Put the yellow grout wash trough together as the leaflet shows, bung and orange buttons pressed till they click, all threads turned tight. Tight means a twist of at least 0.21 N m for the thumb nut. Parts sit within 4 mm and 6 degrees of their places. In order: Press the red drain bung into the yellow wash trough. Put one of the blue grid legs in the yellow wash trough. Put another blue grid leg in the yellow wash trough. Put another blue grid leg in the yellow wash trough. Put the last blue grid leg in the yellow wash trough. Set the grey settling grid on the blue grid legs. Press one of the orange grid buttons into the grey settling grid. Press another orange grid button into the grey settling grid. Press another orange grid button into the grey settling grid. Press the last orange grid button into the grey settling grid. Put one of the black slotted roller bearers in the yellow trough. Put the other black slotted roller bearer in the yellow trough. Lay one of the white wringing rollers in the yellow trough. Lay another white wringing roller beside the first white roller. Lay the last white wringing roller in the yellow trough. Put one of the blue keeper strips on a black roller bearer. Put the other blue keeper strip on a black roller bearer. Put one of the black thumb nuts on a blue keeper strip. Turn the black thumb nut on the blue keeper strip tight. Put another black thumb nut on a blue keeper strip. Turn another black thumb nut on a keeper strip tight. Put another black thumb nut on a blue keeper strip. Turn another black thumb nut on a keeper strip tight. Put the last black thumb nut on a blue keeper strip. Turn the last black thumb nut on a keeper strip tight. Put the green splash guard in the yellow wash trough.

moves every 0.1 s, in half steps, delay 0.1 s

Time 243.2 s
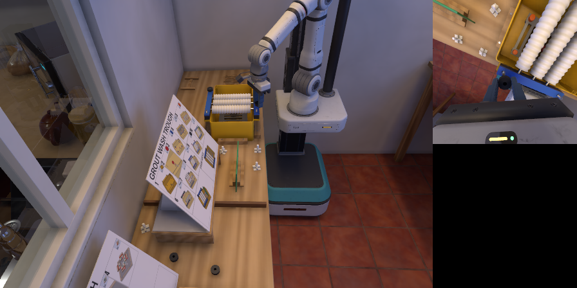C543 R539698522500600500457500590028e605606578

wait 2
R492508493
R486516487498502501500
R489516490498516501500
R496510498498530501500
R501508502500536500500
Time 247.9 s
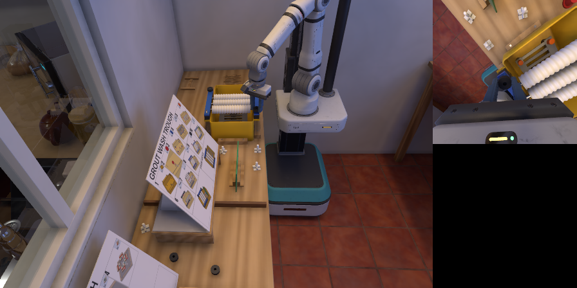C543 R537704520499600500419500559028e602606575

hold
R500500500500490500500
R500500500500454500500
R500500500500414500500
R501500502502392499500
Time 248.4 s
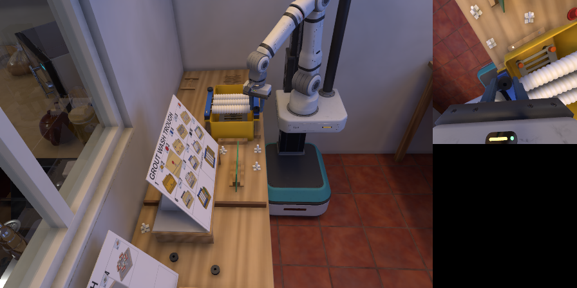C543 R537705520499600499408499538035e602606575

R501500502502388499500
R500500500500390500500
R500498500500390500500
R500498500502388499500
R500500500502388499500
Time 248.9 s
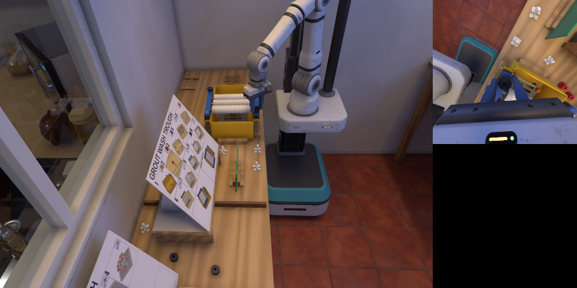C543 R537704520499600499420499440035e602606575

R500500500500390500500
R500500500500390500500
R500500500502390499500
R500500500502390499500
R500500500502388499500
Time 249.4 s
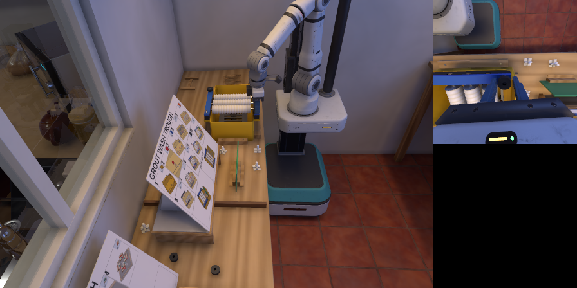C543 R537704520499600499520500402035e602606575

R500500500500388500500
R500500500500390500500
R500500500500390500500
R500500500502388499500
R500500500503388501500
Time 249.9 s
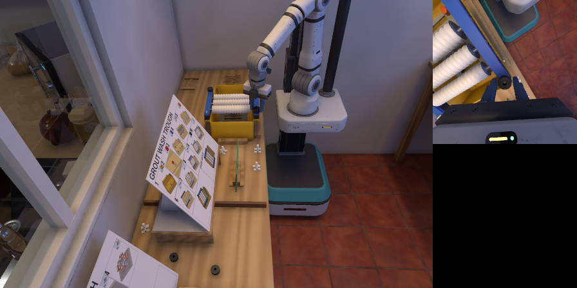C543 R537705520499600499591500458035e602606575

R500500500501390502500
R500498500500390500500
R498498501502390499500
R500500500502388499500
R500500500502388499500
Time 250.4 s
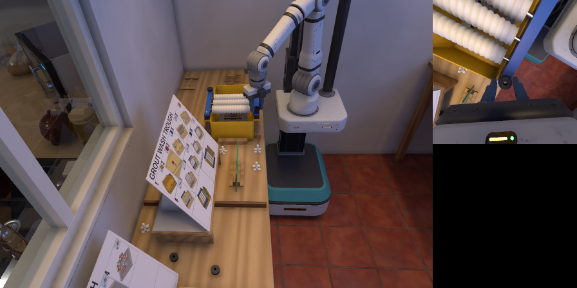C543 R537704520499600500583501556035e602606575

R500500500500390500500
R500500500500390500500
R500500500500396500500
R500500500500434500500
hold
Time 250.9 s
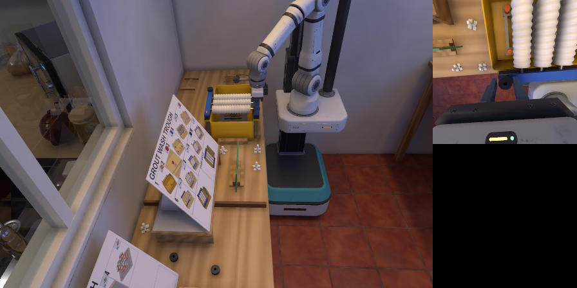C543 R537704520499600499500501600035e602606575

hold
R500500500500500500500
R500500500500500500465
hold
hold
hold
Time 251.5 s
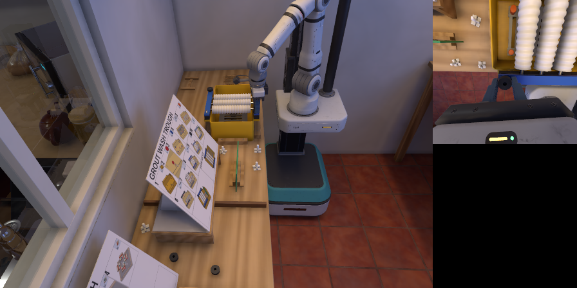C543 R537705520499600499496501600029e602606575

hold
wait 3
R499500498500546500500
R499500498500592500500
R499500498500610500500
R499500498498612501500
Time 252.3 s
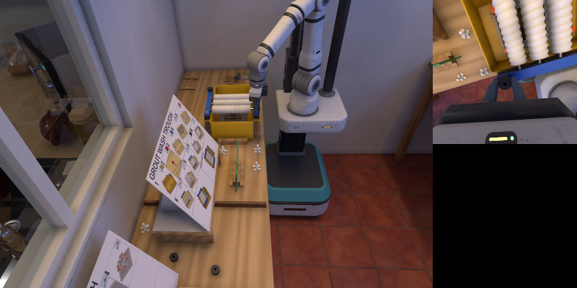C543 R537705520499600500538501592028e602606575

R499498498498612501500
R499498498498612501500
R499498498498610501500
R499498498498610501500
R499498498499612503500
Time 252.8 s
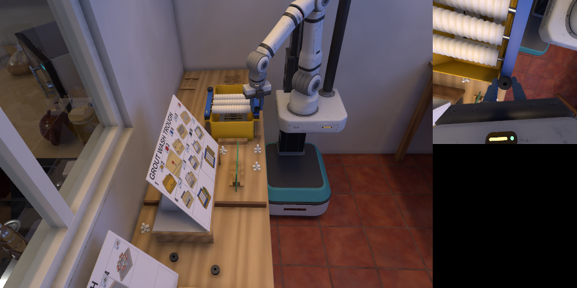C543 R537705520500600500599500515028e602606575

R499498498499612503500
R499498498499612503500
R499498498499612503500
R499498498499610503500
R499498498499610503500
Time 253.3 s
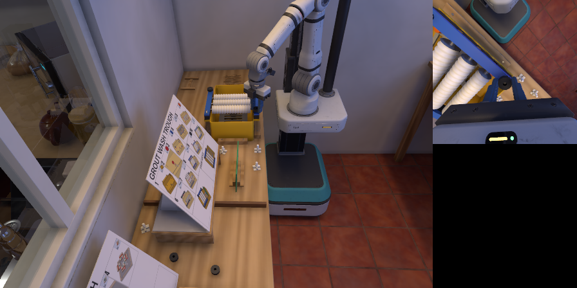C543 R537705520500600500563500422028e601606575

R499498498499612503500
R499498498499612503500
R499498498499610503500
R499498498499610503500
R499498498498612501500
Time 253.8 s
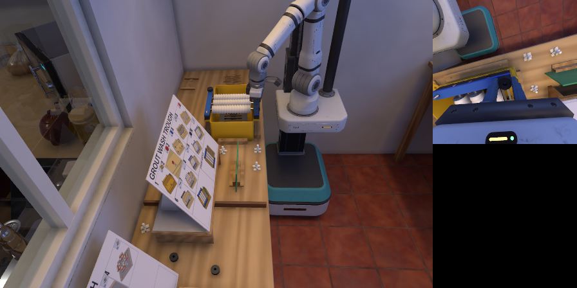C543 R537705520499600500466499406028e602606575

R499498498498612501500
R499498498499610503500
R499498498499610503500
R499498498499612503500
R499498498499612503500
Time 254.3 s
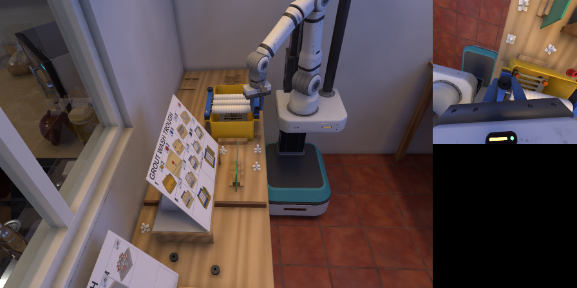C543 R537705520500600500402500481028e601606575

R500498500498612504500
R500498500499604503500
R500498500499564503500
R500498500501524502510
R500498500501504502506
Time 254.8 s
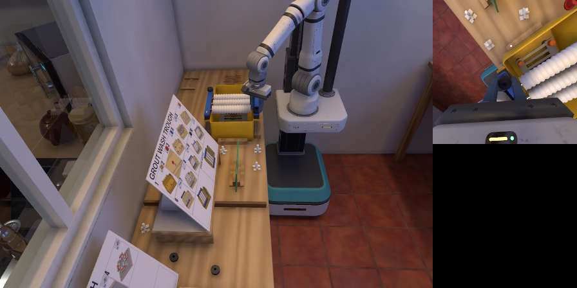C543 R537705520499600499419500558028e602606575

hold
R500498500
R500498500500492500500
R500500500500454500500
R500500500500414500500
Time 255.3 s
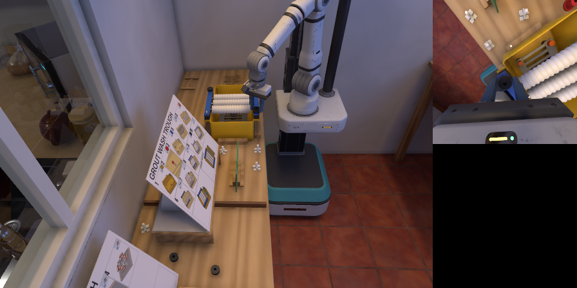C543 R537704520499600499415500553034e602606575

R500500500502392499500
R500500500502388499500
R500500500500390500500
R500500500500390500500
R500500500502388499500
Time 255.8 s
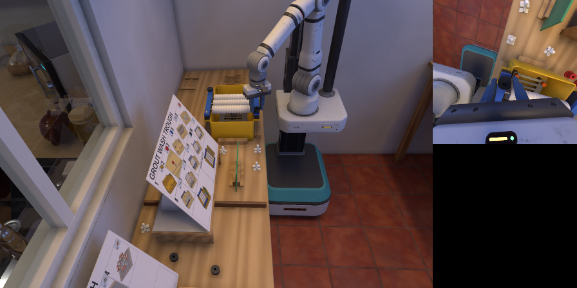C543 R537705520499600499409499458034e602606575

R500500500502388499500
R500500500500390500500
R500498500500390500500
R500500500502388499500
R500500500502388499500
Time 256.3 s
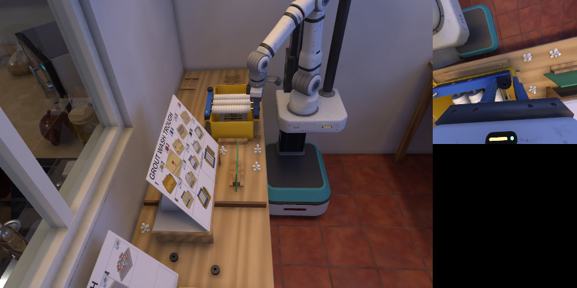C543 R537704520499600499500499400034e602606575

R500500500500390500500
R500498500500390500500
R500500500502388499500
R500500500502388499500
R500500500500390500500
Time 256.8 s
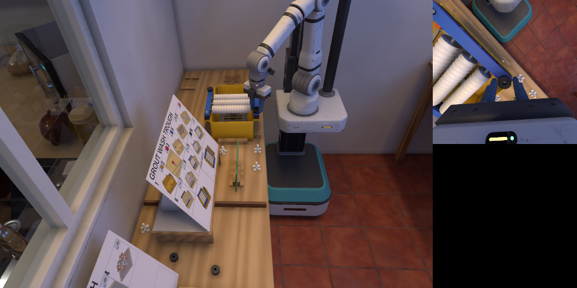C543 R537705520499600500581500441034e602606575

R500500500500390500500
R500500500501388502500
R500500500503388501500
R501498502502390499500
R498500501502390499500
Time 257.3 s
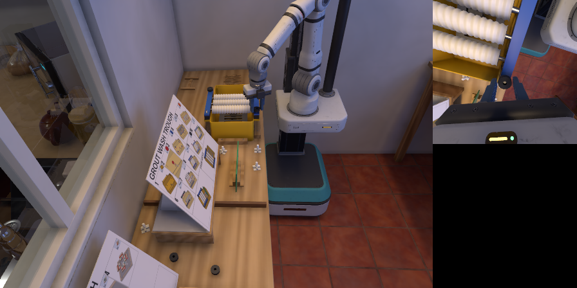C543 R537705520499600500592501539034e602606575

R498500501500388500500
R500500500500388500500
R500500500500390500500
R500500500502398499500
R500500500500434500500
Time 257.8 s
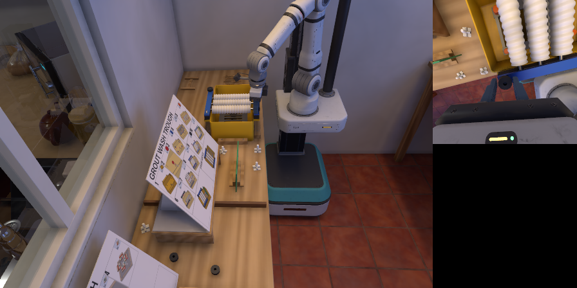C543 R537705520499600499515501599034e602606575

hold
R500500500500496500500
hold
R500500500500500500466
hold
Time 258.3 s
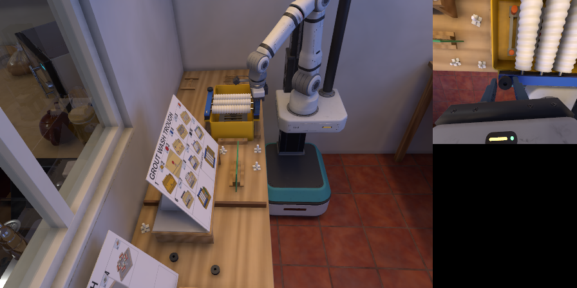C543 R537705520499600499495500600034e602606575

R500500500
hold
hold
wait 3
R500500500500548500500
R500500500500594500500
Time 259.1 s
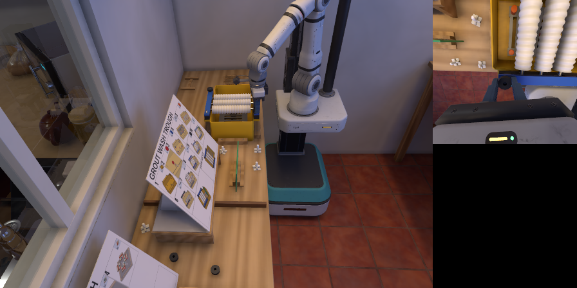C543 R537705520499600499499501600029e602606575

R500500500500610500500
R499500498498610501500
R499500498498610501500
R499500498498610501500
R499500498498612501500
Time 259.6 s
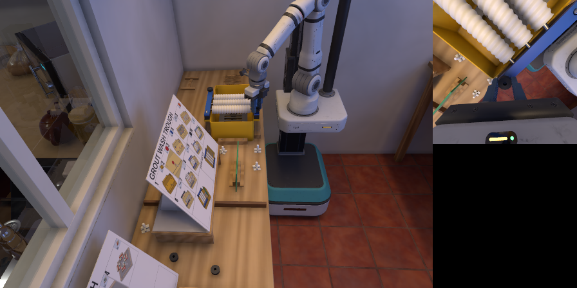C543 R537705520499600500578501562029e602606575

R499500498498612501500
R499500498499612503500
R499500498499610503500
R499500498499610503500
R499500498499612503500
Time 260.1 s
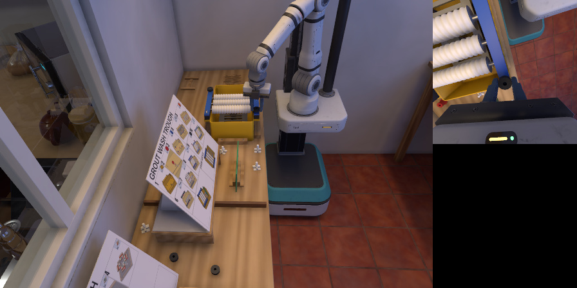C543 R537705520500600500589500455029e601606575

R499500498499612503500
R499500498499612503500
R499500498499612503500
R499500498499610503500
R499500498499610503500
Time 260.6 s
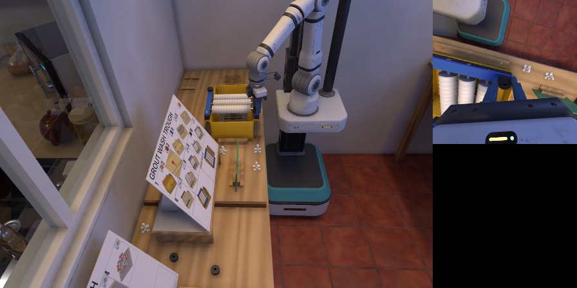C543 R537705520500600499517499401029e602606575

R499500498501612502500
R499500498501612502500
R499498498499612503500
R499498498498610501500
R499498498498610501500
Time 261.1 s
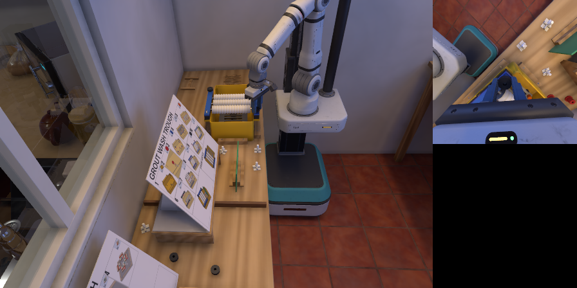C543 R537705520499600500424499435029e602606575

R500498500499612503500
R500498500499612503500
R500498500499612503500
R500498500499604503500
R500498500499566503500
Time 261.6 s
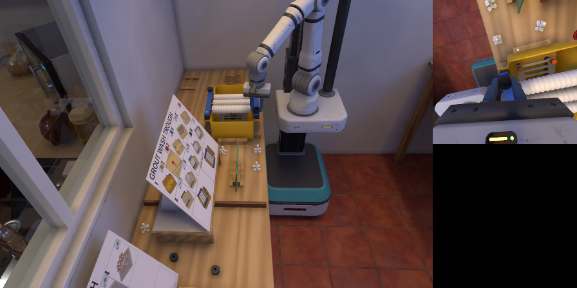C543 R537705520500600500405500532029e601606575

R500498500499524503510
R500498500499504503506
hold
R500498500501498502500
R500500500501492502500
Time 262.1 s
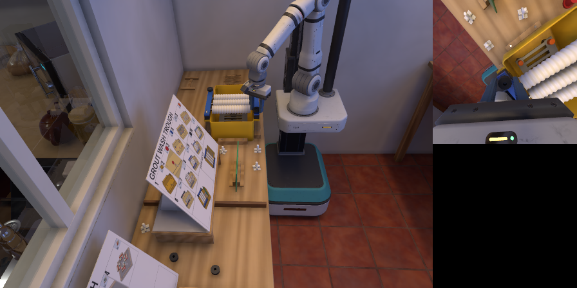C543 R537705520499600499419500558035e602606575

R500500500500454500500
R500500500500412500500
R498500501502392499500
R500500500502388499500
R500500500500388500500
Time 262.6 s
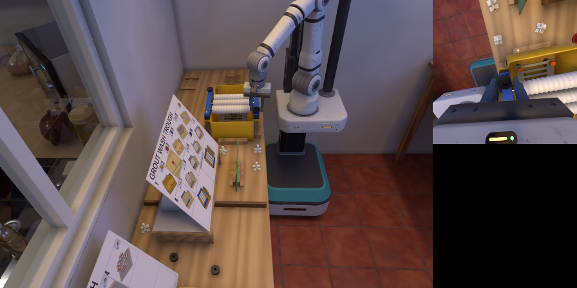C543 R537705520499600499400499508035e602606575

R500500500500390500500
R500500500502390499500
R500500500502388499500
R500500500500388500500
R500500500500388500500
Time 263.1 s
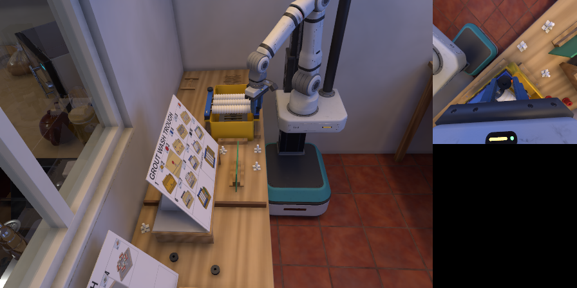C543 R537705520499600500442499418035e602606575

R500500500502388499500
R500500500502390499500
R500498500500390500500
R500498500500388500500
R500500500502388499500
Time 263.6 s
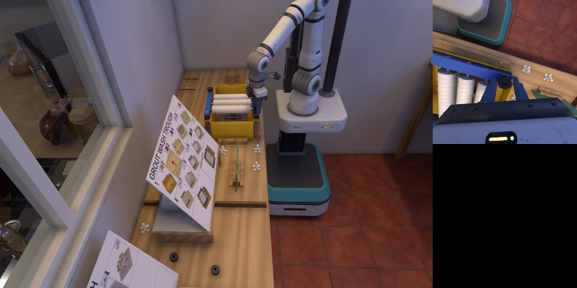C543 R537705520499600499541500409035e602606575

R500500500503388501500
R500500500500388500500
R500500500500390500500
R500500500502390499500
R500500500502388499500
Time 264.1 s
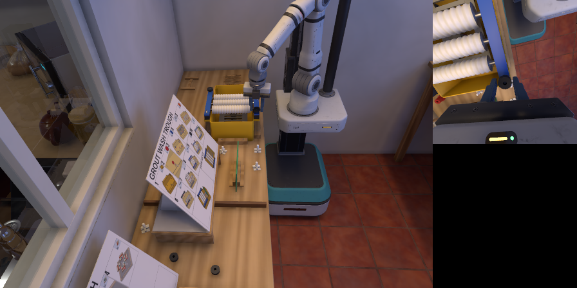C543 R537705520499600499599501489035e602606575

R500500500500388500500
R500500500500388500500
R500500500500388500500
R500500500500390500500
R500500500501390502500
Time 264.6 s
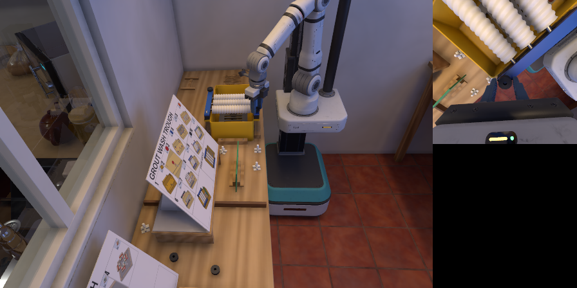C543 R537705520499600499560501580035e602606575

R500498500501396502500
R500500500502434499500
R500500500500476500500
hold
hold
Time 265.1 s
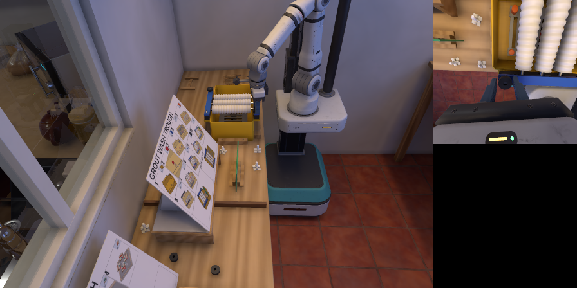C543 R537705520499600500493500600035e602606575

R498500501500500500465
hold
R500500500
hold
hold
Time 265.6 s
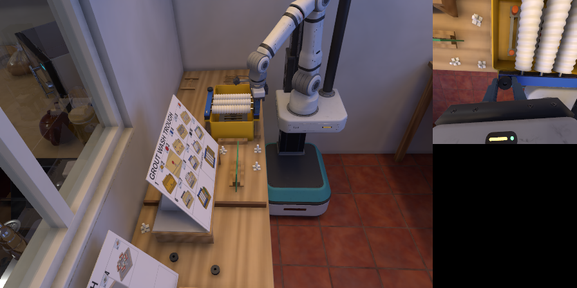C543 R537705520499600499493501600029e602606575

hold
R500500500500546500500
R500500500500594500500
R500500500500610500500
R500500500498610501500
R501500497498612501500
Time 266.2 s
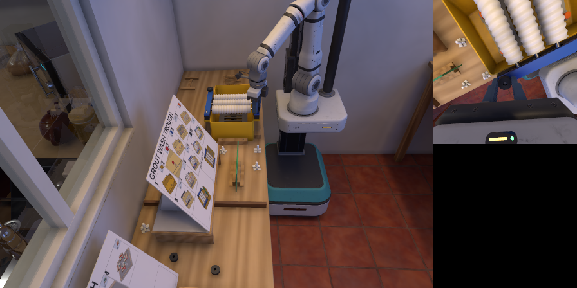C543 R537705520499600500554501584029e602606575

R499500498498612501500
R499500498498612501500
R499500498498612501500
R499500498498612504500
R499500498498612504500
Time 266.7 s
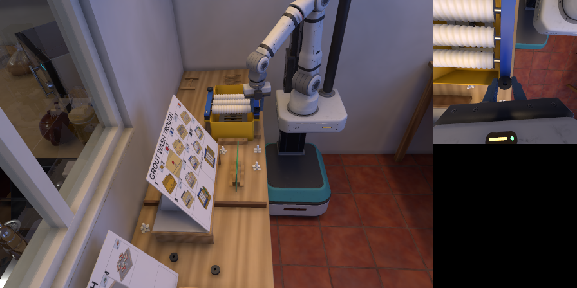C543 R537705520500600500600500496029e601606575

R499500498499612503500
R499500498499610503500
R499500498499610503500
R499500498499612503500
R499500498499612503500
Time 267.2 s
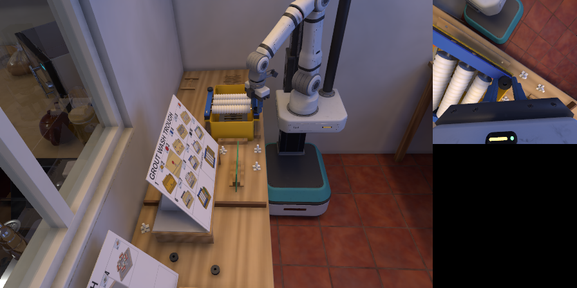C543 R537705520500600499538500407029e601606575

R497500499499612503500
R497500499499612503500
R497500499499612503500
R497500499499612503500
R497500499499612503500
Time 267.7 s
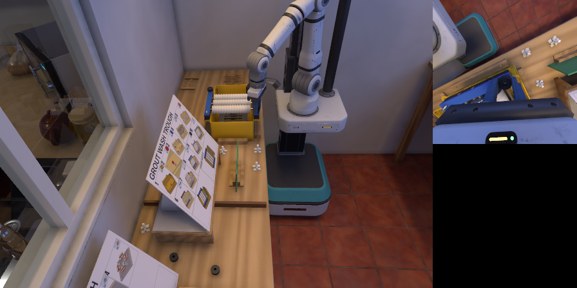C543 R537705520500600499448499415029e601606575

R498500501499612503500
R498500501499610503500
R498498501499610503500
R498498501499612503500
R498498501499612503500
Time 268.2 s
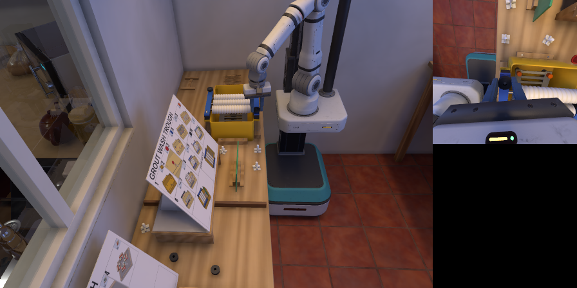C543 R537705520500600499400500501029e601606575

R500498500499604503500
R500498500499566503500
R500498500501524502510
R500498500501504502506
hold
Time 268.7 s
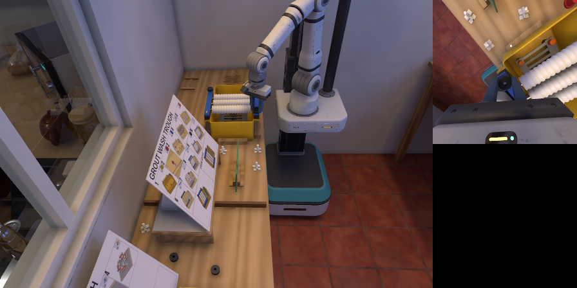C543 R537705520500600499419500558029e601606575

hold
R500500500501492502500
R500500500501454502500
R500500500500412500500
R500500500502392499500
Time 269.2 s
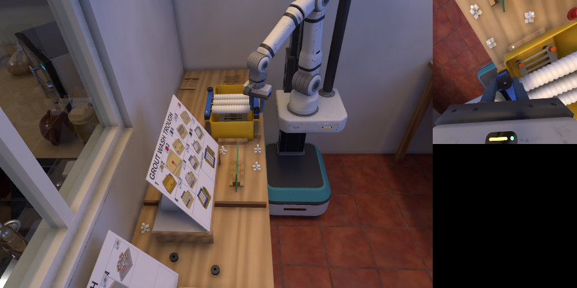C543 R537705520499600500407499538035e602606575

R500500500502388499500
R500500500500388500500
R498500501500388500500
R500500500502388499500
R500500500502388499500
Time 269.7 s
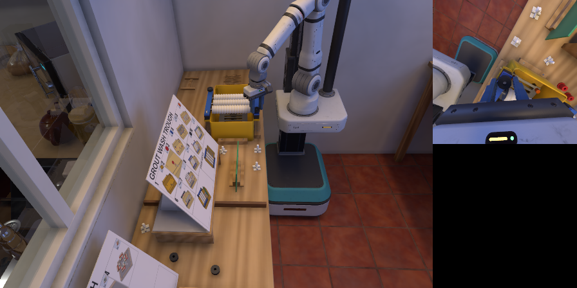C543 R537705520499600499421498439035e602606575

R500500500502388499500
R500500500500388500500
R500500500500388500500
R500500500502388499500
R500498500502388499500
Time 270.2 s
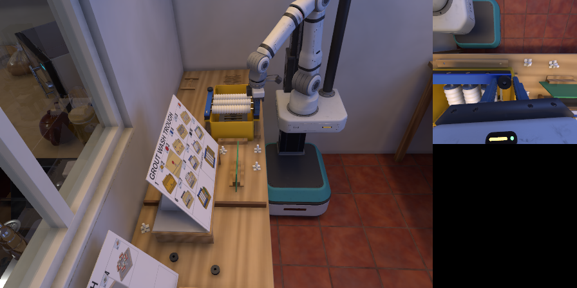C543 R537705520499600499512499401035e602606575

R500500500502388499500
R501500502500388500500
R500500500500388500500
R500498500502388499500
R500500500503388501500
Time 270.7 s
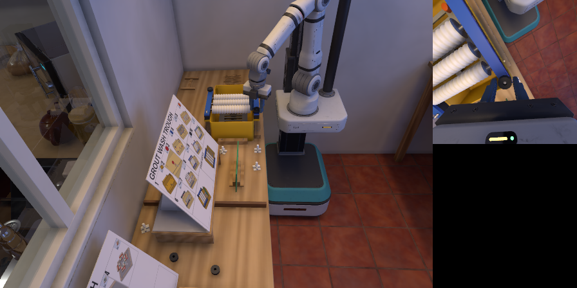C543 R537705520499600499592501461035e602606575

R500500500500388500500
R500500500500388500500
R500500500502388499500
R500500500502388499500
R500500500500388500500
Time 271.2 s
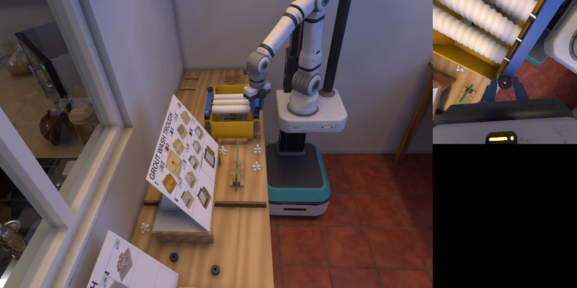C543 R537705520499600500574501568035e601606575

R500500500500388500500
R500500500500388500500
R500500500500396500500
R500500500500434500500
hold
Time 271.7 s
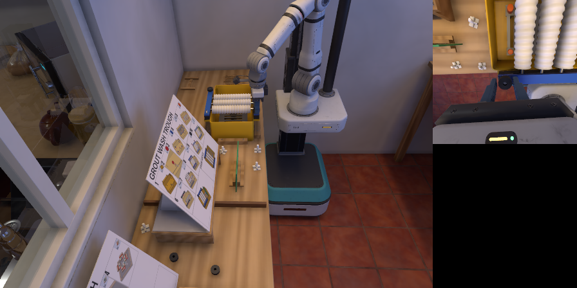C543 R537705520499600499495501600035e602606575

hold
R500500500500500500500
R500500500500500500465
hold
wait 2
R500500500
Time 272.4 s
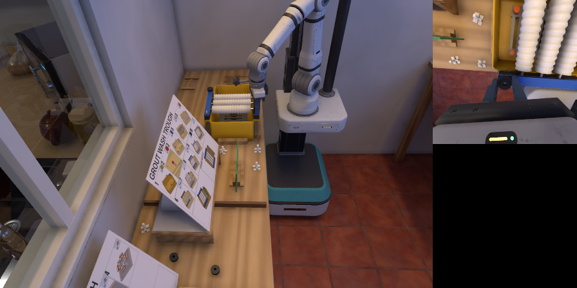C543 R537705520499600499491501600029e601606575

hold
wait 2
R500500500500546500500
R500500500500592500500
R500500500498610501500
R500500500498612501500
